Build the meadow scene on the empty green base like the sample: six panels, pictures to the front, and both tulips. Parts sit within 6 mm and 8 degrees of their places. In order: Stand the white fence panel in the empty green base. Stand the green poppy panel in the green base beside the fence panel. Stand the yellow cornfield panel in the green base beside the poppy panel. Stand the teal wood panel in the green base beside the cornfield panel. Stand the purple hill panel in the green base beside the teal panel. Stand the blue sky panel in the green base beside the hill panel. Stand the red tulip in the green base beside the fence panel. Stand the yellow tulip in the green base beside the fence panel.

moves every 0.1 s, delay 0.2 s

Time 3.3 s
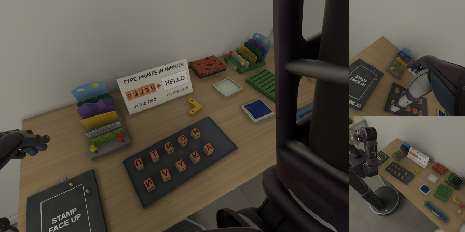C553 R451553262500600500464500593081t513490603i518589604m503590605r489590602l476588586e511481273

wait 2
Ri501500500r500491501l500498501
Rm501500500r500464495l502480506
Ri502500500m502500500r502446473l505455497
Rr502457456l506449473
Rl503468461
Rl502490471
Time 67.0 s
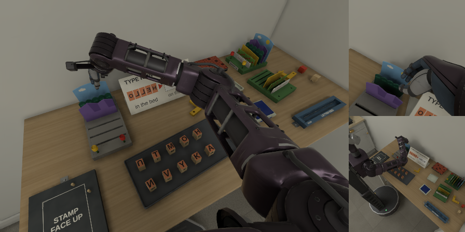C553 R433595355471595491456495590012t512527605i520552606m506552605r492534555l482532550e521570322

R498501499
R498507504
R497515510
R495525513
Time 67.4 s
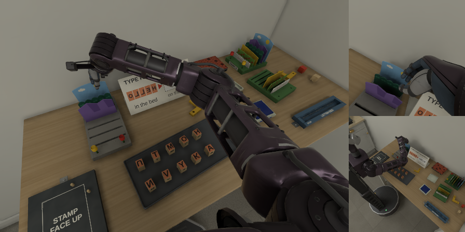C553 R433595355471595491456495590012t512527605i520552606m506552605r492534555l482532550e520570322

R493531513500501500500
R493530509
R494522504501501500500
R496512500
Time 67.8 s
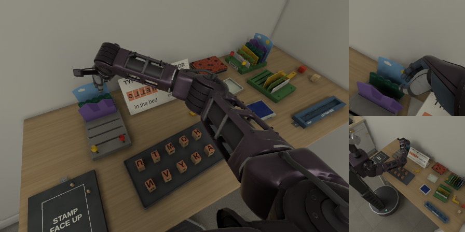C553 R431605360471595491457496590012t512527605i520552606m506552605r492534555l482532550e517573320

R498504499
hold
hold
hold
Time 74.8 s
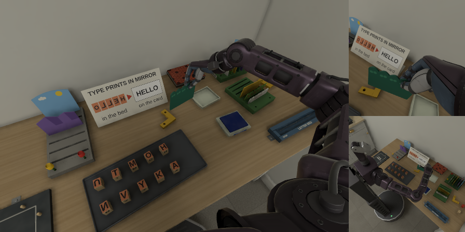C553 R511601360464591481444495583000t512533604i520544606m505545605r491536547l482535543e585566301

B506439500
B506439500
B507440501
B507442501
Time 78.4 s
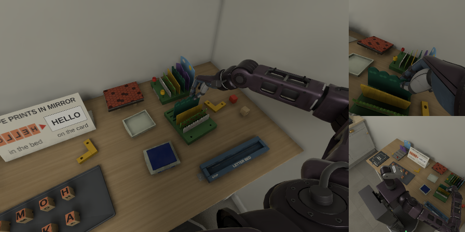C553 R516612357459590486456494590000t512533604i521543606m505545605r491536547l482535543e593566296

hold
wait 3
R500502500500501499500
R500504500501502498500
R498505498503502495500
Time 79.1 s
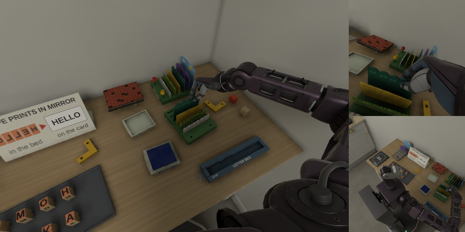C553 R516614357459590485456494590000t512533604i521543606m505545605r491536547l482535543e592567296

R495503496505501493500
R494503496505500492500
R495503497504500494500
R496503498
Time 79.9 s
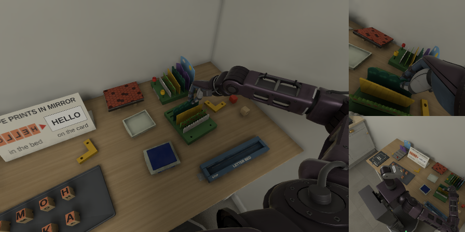C553 R514617356469595493457493590000t512533604i521543606m505545605r491536547l482535543e591568297

Rt500495500i500505500m500505500
Rt500494500i500509500m500506500r500498502l500500501
Rt500497500i500506500m500504500r500499502l500498504
Rr500498505l500499503
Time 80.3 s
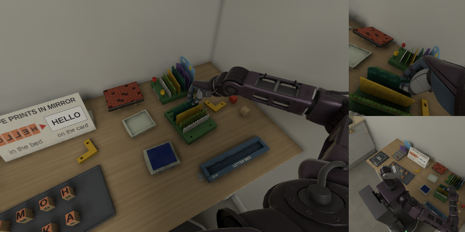C553 R514617356469595493457493590005t512530604i521546606m505548605r491536547l482535543e591569297

Ri499500500r500499503
Rt501500500l501500501
Rr500500502l501500501
Rl500500501
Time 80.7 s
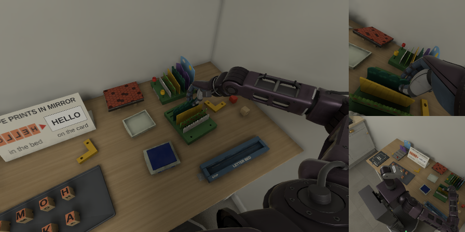C553 R514617356469595493457493590013t512527604i520552606m505552605r491534551l481533546e591569297

Rl500500501
Rr500500502l500500501
Rl500500501
R500496499r500500502l500500501
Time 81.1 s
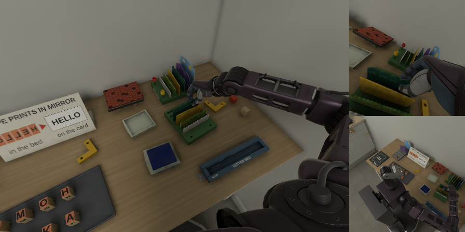C553 R514617356469595493457492590012t513527604i520551606m505552605r491534553l482533547e591569297

R503488500l500500501
R501481500
R492479499l501500501
R477481497499500501500i500501500
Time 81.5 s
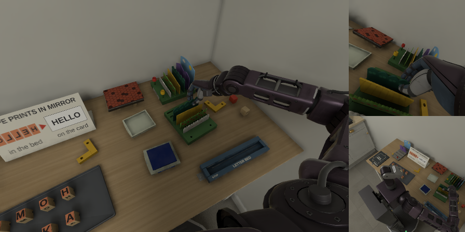C553 R515615356470595493457492590012t513527604i520551606m505552605r492534555l481533549e592568297

R461483496498500503500
R448485495498500504500
R442487494497500504500e466514526
R439488493497499505500e461512527
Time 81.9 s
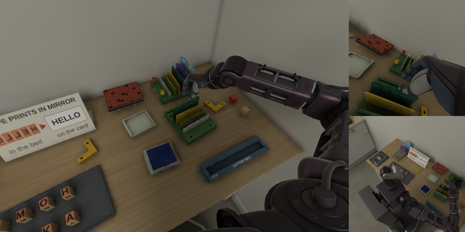C553 R508608355468594492457493590013t513527604i520552606m505552605r492534556l482533550e588568301

R440490493497499505500
R440491493497499506500
R440491493496500506500
R440491493497500506500
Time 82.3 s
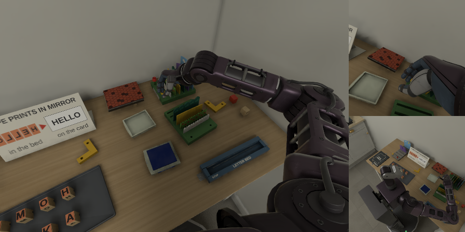C553 R485603353462592488457494590013t513527604i520552606m505552605r492534556l482533550e573574311

R440493493497500505500
R442493493498500505500
R448494493498500504500e457501509
R457494494
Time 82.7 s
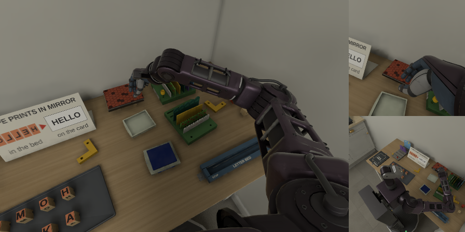C553 R461600350455588483457495590013t513527604i520552606m505552605r492534556l482533550e554578318

R469496495
R479497497
hold
R496499498
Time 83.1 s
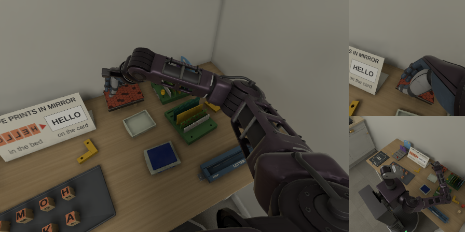C553 R445598348453586481457496590013t513527604i520552606m505552605r492534556l482533550e539578320

hold
hold
hold
B500504500
B499511500
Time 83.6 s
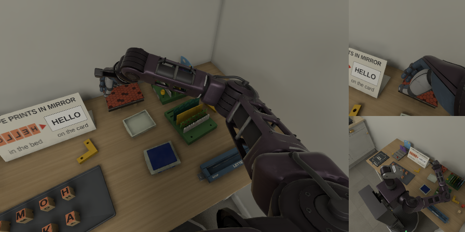C553 R441597348452586482457495590013t513527604i520552606m505552605r492534556l482533550e536578321

B498520499
B497529499
B496538499
R499499498500500500500 B495546499
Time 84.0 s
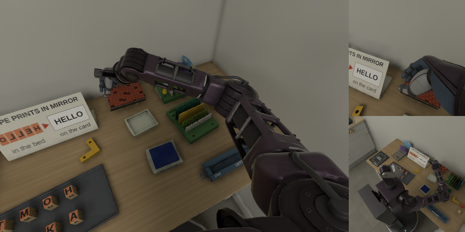C553 R440597348452586481457495590013t513527604i520552606m505552605r492534556l482533550e534578319

B494553498
B494559498
B494563498
R500500500 B493568498
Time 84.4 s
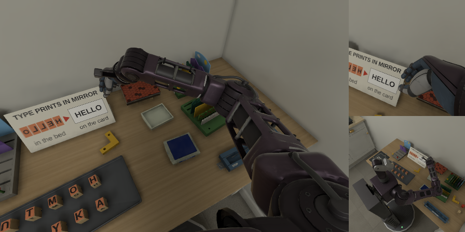C553 R441597348452586481457495590013t513527604i520552606m505552605r492534556l482533550e536578320

B493568498
B493571498
B493571498
B492570498
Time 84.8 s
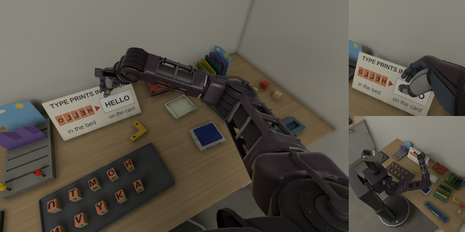C553 R441597348452586481457495590013t513527604i520552606m505552605r492534556l482533550e533578319

B493567498
B494562498
B494557498
B494552498
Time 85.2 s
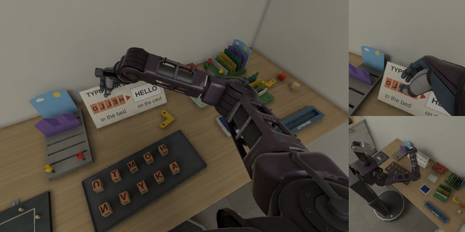C553 R441597348452586482457495590013t513527604i520552606m505552605r492534556l482533550e537578321

B495545498
B497538499
B497529499
B498520500
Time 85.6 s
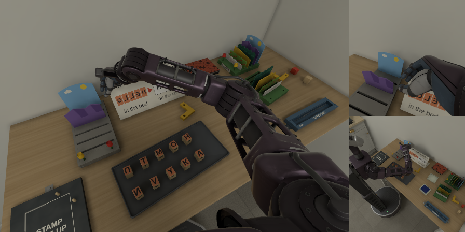C553 R441597348452586482457495590013t513527604i520552606m505552605r492534556l482533550e537578321

B499510500
hold
hold
hold
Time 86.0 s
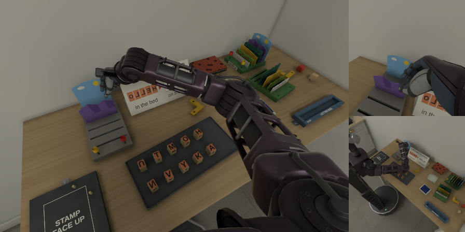C553 R442597348452586482457495590013t513527604i520552606m505552605r492534556l482533550e538578321

hold
hold
R499504504
R501509510
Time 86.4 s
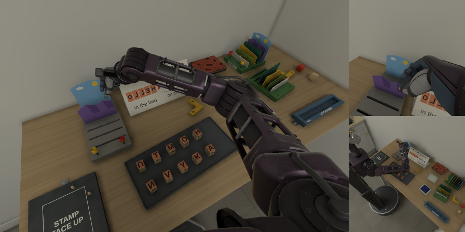C553 R441597348452586481457495590013t513527604i520552606m505552605r492534556l482533550e537578320

R500517513
R497522512
R494520506
R493515501
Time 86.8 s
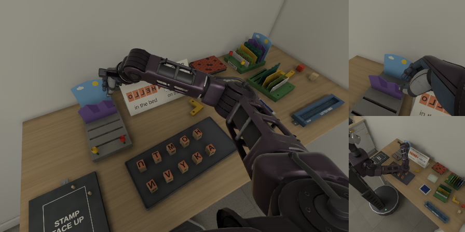C553 R441601352452586481457495590013t513527604i520552606m505552605r492534556l482533550e536579320

R495508498
hold
hold
hold
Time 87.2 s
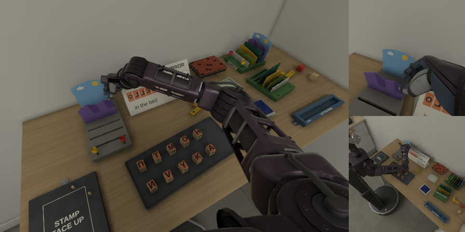C553 R439607353452586481457496590013t513527604i520552606m505552605r492534556l482533550e534582319

hold
R496505498
R494511498500499500500
R492514497
R492513496
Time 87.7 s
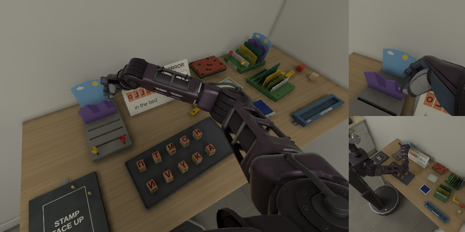C553 R439609353452586481457495590013t513527604i520552606m505552605r492534556l482533550e534582319

R494509496
R496505497
R498502498
hold
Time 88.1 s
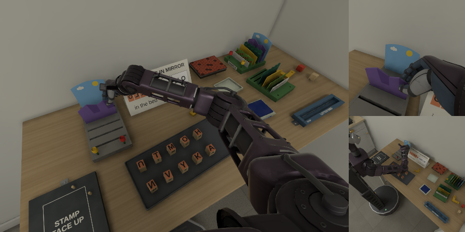C553 R437613353452586481456496590013t513527604i520552606m505552605r492534556l482533550e532585318

hold
Rt500505500i500494500m500495500
hold
Rt500505500i500493500m500495500
Rt500505500i500493499m500495500
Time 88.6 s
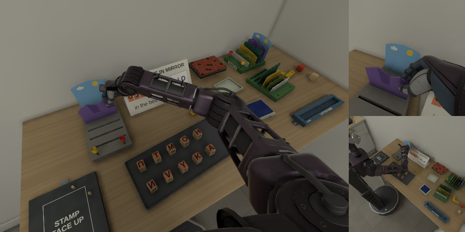C553 R436614353452586481456495590011t513528605i520551606m505551605r492534556l482533550e531585317

Rt500505500m500495500
Rt500502499i500497499m500499499
Rt501508497i499496498m500498498r500500499
Rt501513494i498494497m500496497r500500497l500500498
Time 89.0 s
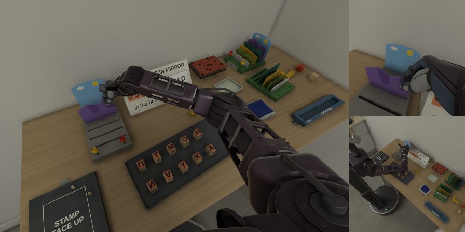C553 R436614353452586481456495590000t513532605i520544606m505545606r492534556l482533550e531585317

Rt501514494i498493497
Rt501513495m499495497
R499498498i498492497r500500498l501500498
R499494498r500500498
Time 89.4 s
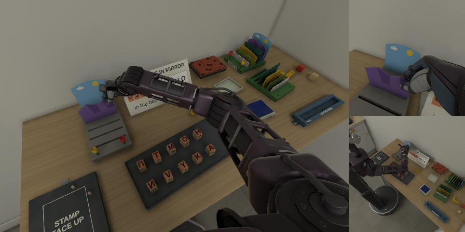C553 R436614353452586481456496590000t513534604i520544605m506545605r492534553l482533548e531585317

R499489499m500495498r500500498l501500498
R499484499
R504481499r500500498l500500498
R511480498500500501500
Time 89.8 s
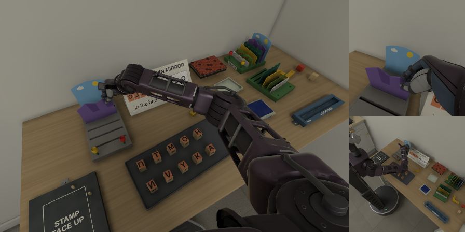C553 R436612352452586481456496590000t513533604i520544605m505545604r492534551l483533546e531585318

R522482498499499501500
R534484499499498501500t502513495r500501498l500501499e535491502
R544486499499498502500e544492499
R550489499499497502500e550492495
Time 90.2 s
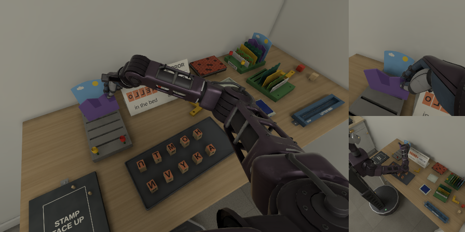C553 R440605352452585480456496590000t513533604i520544605m505545605r492534549l482533544e536582319

R551492498498497502500
R550495498498497502500
R546498498499497502500
R539501498499498501500
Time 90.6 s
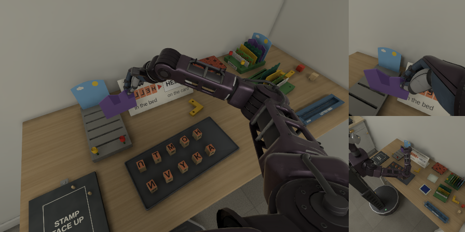C553 R461600352450583477453496588000t513533604i520544605m505545605r492535548l482534544e554579318

R529503498
R520506499
R511505499
R504503499
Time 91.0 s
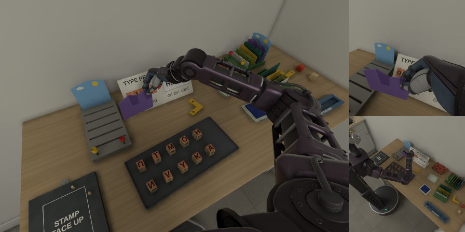C553 R476601352449582475451496587000t513533604i520544605m505545605r492535548l482534544e568577313

hold
hold
hold
B500496500
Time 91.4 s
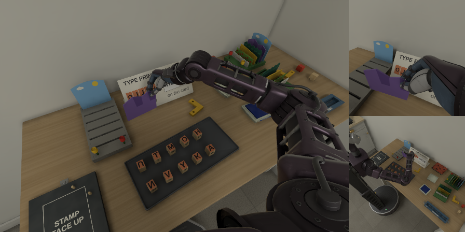C553 R478602352449582475451496587000t513533604i520544605m505545605r492535548l482534544e571577311

B501490500
R501500499 B502482501
R502500500500500501500 B503475501
B503468501
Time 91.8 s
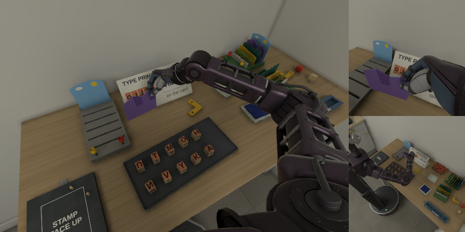C553 R478602352449583475451496587000t513533604i520544605m505545605r492535548l482534544e571577311

B504462501
Rt503513495r500501499l500501499 B505456501
B505451501
B505446502
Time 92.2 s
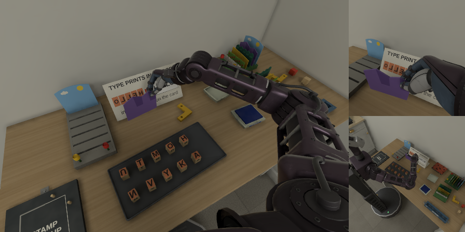C553 R478602352449582475451496587000t513533604i520544605m505545605r492535548l482535544e569577310

B506443502
B506440502
B506438501
B506437502
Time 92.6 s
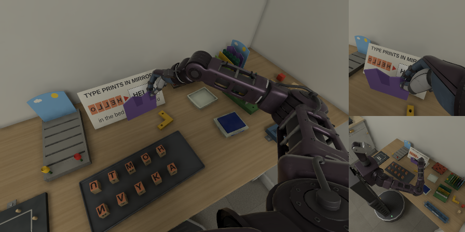C553 R478602352449582475451496587000t513533604i520544605m505545605r492535547l482535543e568577310

B507436502
B507437502
B507439502
B506442502
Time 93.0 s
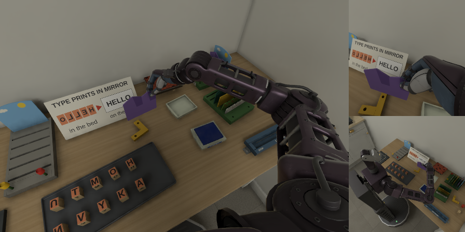C553 R478602352449582475451496587000t513533604i520544605m505545605r492535547l482535543e568577309

B506444502
B505449501
B505453501
B504459501
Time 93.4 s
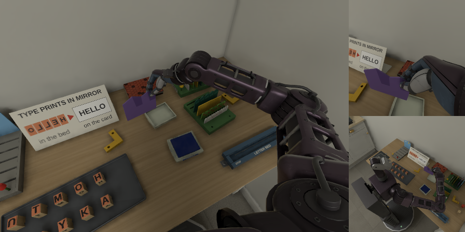C553 R477602352449582475451496587000t513533604i520544605m505545605r492535547l482535543e568577310

B504464501
B503471501
B502477501
B501485500
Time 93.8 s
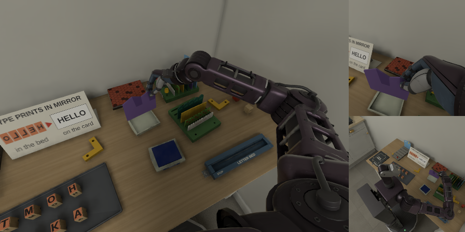C553 R477602352449582475451496587000t513533604i520544605m505545605r492535547l482535543e568577310

B501492500
hold
hold
hold
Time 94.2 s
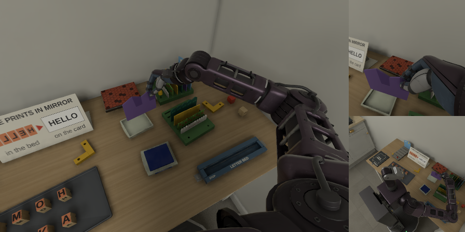C553 R477602352449582475451496587000t513533604i520544605m505545605r492535547l482535543e570577311

hold
hold
R506499501
R514498504
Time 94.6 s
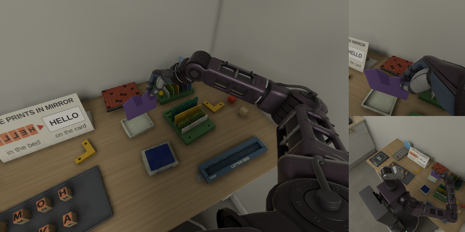C553 R478602352449582475451496587000t513533604i520544605m505545605r492535547l482535543e571577311

R525498507499500501500
R534498510499500502500
R542499513498500503500
R546499515498500503500
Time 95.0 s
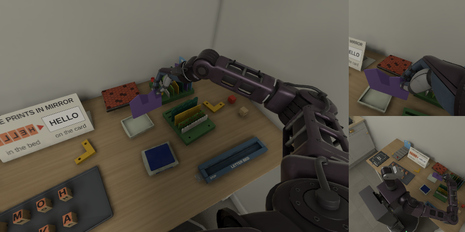C553 R483602354448582475451496587000t513533604i520544605m505545605r492535547l482535543e574576309

R547501515497500503500
R545503514498500503500
R538506512498500502500
R531508510499500501500
